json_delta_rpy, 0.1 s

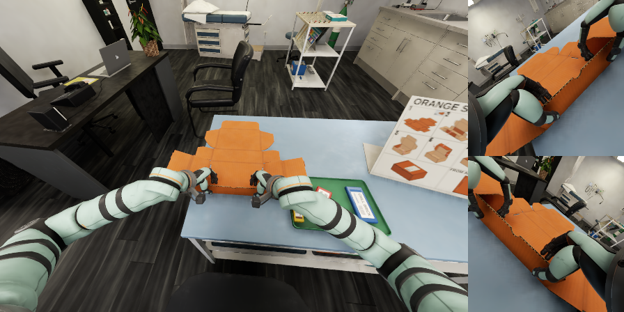R 434 -36 60, 1 26 -96, 98 19 6, 27, tips 13 18 104, 18 59 105, 3 58 105. L 434 110 59, 0 -27 -96, -97 21 -6, 26, tips 13 -19 104, 18 -58 105, 4 -58 105. Base. Head 4 40. Camera 167 7 542, 65 6 -76, 8 -100 -1

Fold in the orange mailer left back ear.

{"right": {"position": {"x": -0.1, "y": 0.0, "z": 0.8}, "grip": 0.32}, "left": {"position": {"x": -0.3, "y": 0.2, "z": 0.3}, "grip": 0.33, "thumb": {"thumb_x": 0.3, "thumb_y": -0.9, "thumb_z": -0.4}}}
